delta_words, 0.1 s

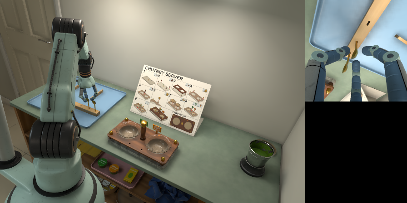R -321 726 1056, -1 100 0, 44 1 90, 28, tips 0 -22 147, 19 11 147, -19 11 147. Base. Camera 831, 4 56 83, 100 -7 0

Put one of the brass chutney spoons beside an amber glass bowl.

R down 4 tipaway 0 open 1t500500500i500500500m500500500
